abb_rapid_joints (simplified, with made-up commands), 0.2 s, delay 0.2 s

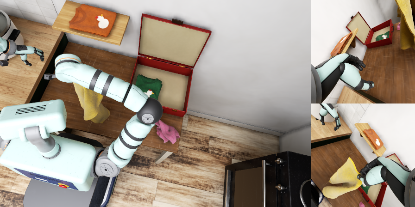R joints 149 56 -78 103 158 -114 110, 338 -26 1272, -20 -4 -98, 96 17 -20, 0, tips 16 39 102, 17 47 105, 4 45 104. L joints 71 95 -27 115 141 -89 33, 431 261 1148, -5 -7 -100, -76 65 -1, 44, tips 13 -11 105, 17 -68 105, 3 -67 106. Torso joints 210. Base. Camera -6 -322 2036, 40 -2 -92, 23 -97 12
T_ROB_R: MoveAbsJ [149.5,56.3,-78.3,102.8,158.2,-114.0,110.0], v10, fine, tool0;
T_ROB_R: g_MoveTo 0.0;
T_ROB_R: Set_thumb [16.1,39.3,101.8];
T_ROB_R: Set_index [16.8,46.6,105.1];
T_ROB_R: Set_middle [3.7,45.2,103.9];
T_ROB_L: MoveAbsJ [70.9,95.1,-27.0,114.9,141.0,-88.8,33.5], v10, fine, tool0;
T_ROB_L: g_MoveTo 44.0;
T_ROB_L: Set_thumb [12.6,-11.0,104.6];
T_ROB_L: Set_index [17.5,-67.7,105.3];
T_ROB_L: Set_middle [3.2,-67.4,105.6];
Set_torso [210.1];
Set_base [0.0,0.0,0.0];

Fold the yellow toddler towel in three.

T_ROB_R: MoveAbsJ [148.5,55.6,-78.5,101.2,157.1,-114.0,108.8], v40, fine, tool0;
T_ROB_R: Set_thumb [17.0,61.0,89.2];
T_ROB_R: Set_index [16.5,27.1,94.9];
T_ROB_R: Set_middle [4.2,38.5,100.5];
T_ROB_L: MoveAbsJ [74.9,93.3,-28.7,112.7,143.0,-89.7,41.4], v80, fine, tool0;
T_ROB_L: g_MoveTo 42.2;
T_ROB_L: Set_thumb [12.6,-11.9,104.6];
T_ROB_L: Set_index [17.4,-66.7,105.3];
T_ROB_L: Set_middle [3.2,-66.4,105.6];
Set_base [0.1,0.2,0.0];
